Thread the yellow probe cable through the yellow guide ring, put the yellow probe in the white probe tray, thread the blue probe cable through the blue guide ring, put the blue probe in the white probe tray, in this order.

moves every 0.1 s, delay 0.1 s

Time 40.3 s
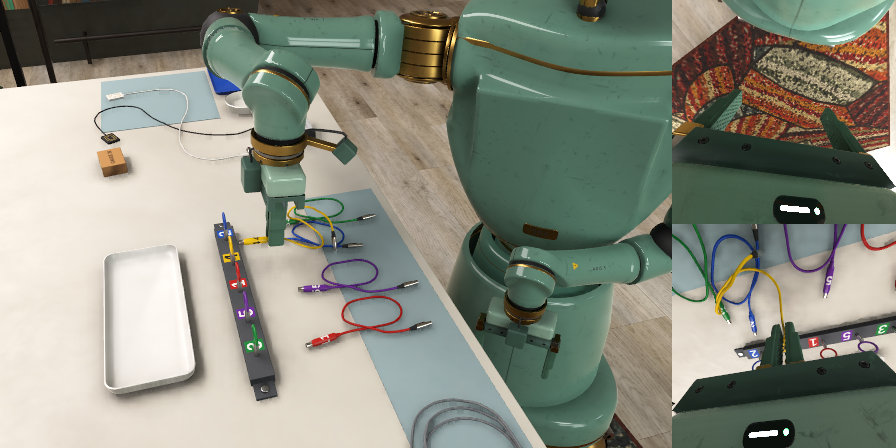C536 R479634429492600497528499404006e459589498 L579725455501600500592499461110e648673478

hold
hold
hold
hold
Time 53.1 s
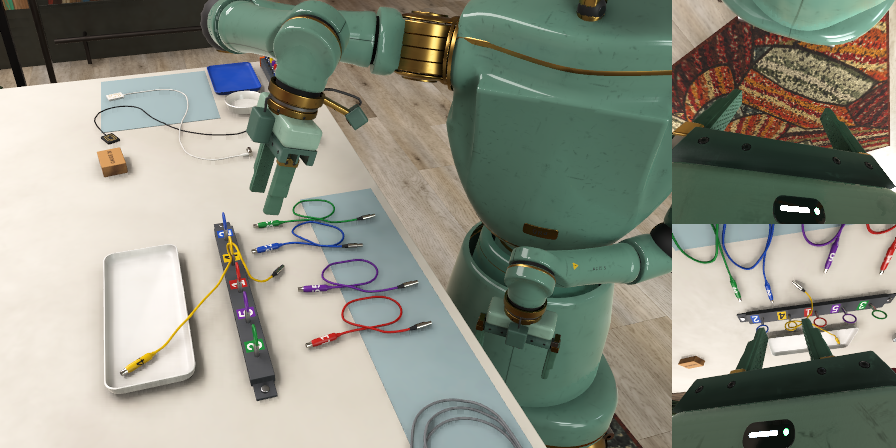C536 R477620434471595487539499408049e459583502 L579725455501600500592499461110e648673477

R510520513506502488500
R505515505504501491500
R502508502
hold
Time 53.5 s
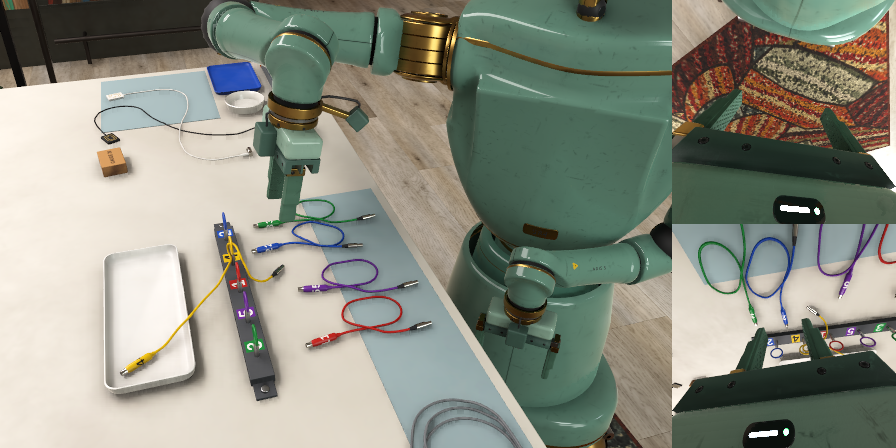C536 R481627439485599494536499407049e458586506 L579725455501600500592499461110e648673477

hold
hold
R501503500501500497495
R501509500502500495479
R501517501504501491500
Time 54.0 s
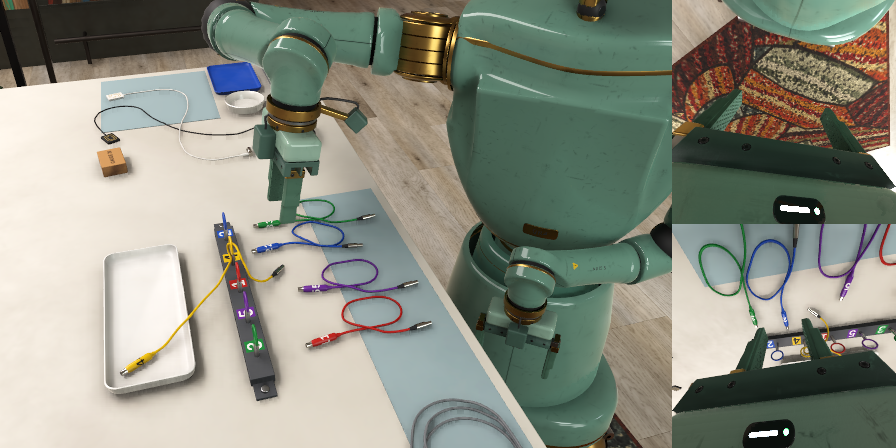C536 R481628439487599494536499407047e458587507 L579725455501600500592499461110e648673477

R502523502505501488488
R502526502505501486500
R502525502504500487500
R502519501503500490500
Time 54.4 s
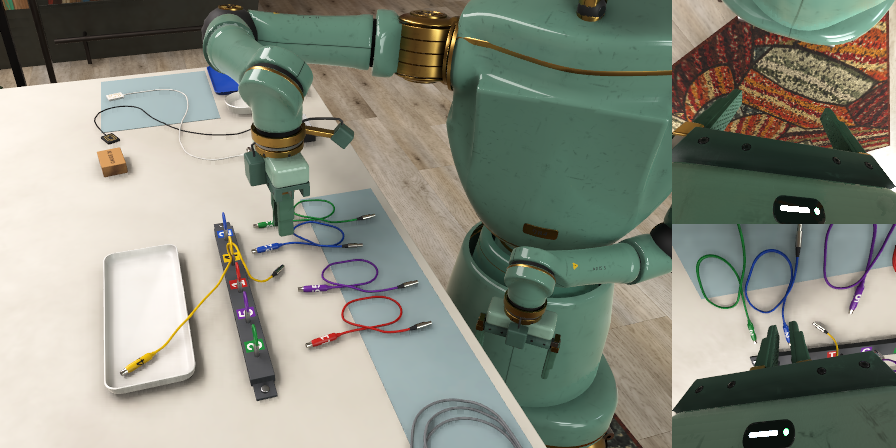C536 R482637439503600501535500406016e458591507 L579725455501600500592499461110e648673478

R502512501502500494500
R502506500
hold
R500499501500500500500
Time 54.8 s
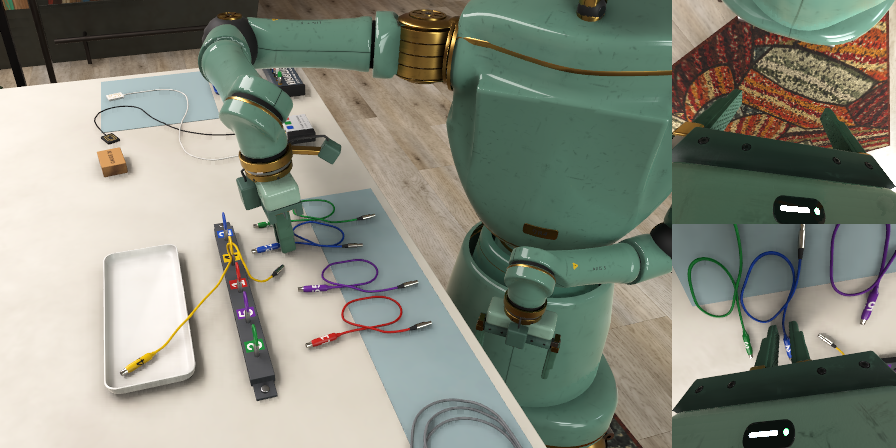C536 R482644439513599504535500406016e458594507 L579725455501600500592499461110e648673478

R500499501500500500484
hold
hold
hold
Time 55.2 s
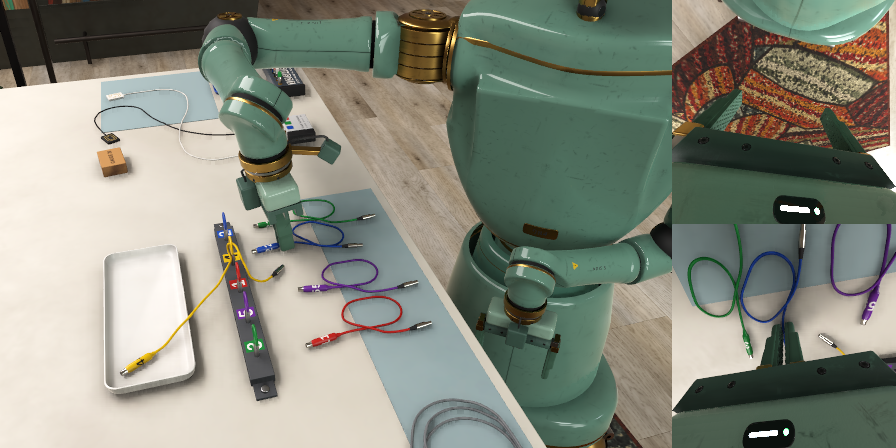C536 R482644440513599504535500406005e458594507 L579725455501600500592499461110e648673478

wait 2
R500492500
R498484501500500501500
R492475505499502503500
R487473509498504505500
